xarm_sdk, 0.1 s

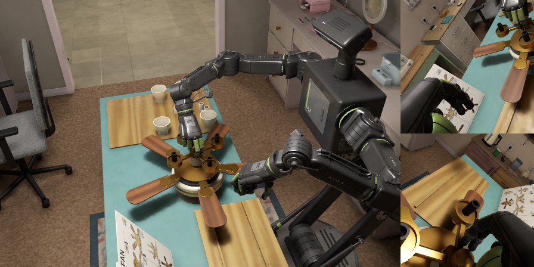R 523 -59 211, -1 0 -100, -10 99 0, 38, tips 15 20 124, 23 73 125, 7 74 125, -10 40 66, -22 39 60. L 433 345 368, 0 0 -100, -82 57 0, 49, tips 15 -15 124, 24 -78 125, 6 -79 126, -9 -40 66, -22 -39 60. Base. Camera 709 1088 1220, -14 -77 -63, -98 21 -4
right.set_servo_cartesian([522.9, -59.0, 211.3, -179.9, -0.6, -174.1])
right.set_gripper_position(341)
right.move_thumb(15.0, 20.0, 124.3)
right.move_index(23.2, 73.3, 125.4)
right.move_middle(6.7, 73.6, 125.3)
right.move_ring(-10.3, 40.0, 66.0)
right.move_little(-21.8, 38.6, 59.6)
left.set_servo_cartesian([433.3, 345.0, 367.6, -179.8, -0.2, -124.7])
left.set_gripper_position(430)
left.move_thumb(14.9, -15.1, 123.8)
left.move_index(24.1, -78.4, 125.5)
left.move_middle(6.1, -78.7, 125.6)
left.move_ring(-9.5, -39.7, 66.1)
left.move_little(-21.7, -38.6, 59.5)
base.move(0.0, 0.0, 0.0)

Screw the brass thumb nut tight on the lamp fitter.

right.set_servo_cartesian([522.4, -58.2, 210.8, -179.8, -0.6, -154.6])
right.move_thumb(15.1, 20.1, 124.3)
right.move_ring(-10.3, 39.9, 65.9)
right.move_little(-21.6, 38.6, 59.6)
left.set_servo_cartesian([433.2, 346.1, 367.4, -179.8, -0.3, -124.7])
left.move_thumb(14.7, -14.3, 123.9)
left.move_index(24.2, -78.2, 125.5)
left.move_middle(6.1, -79.3, 125.6)
left.move_little(-21.4, -38.9, 58.8)
base.move(0.0, -0.1, 0.0)
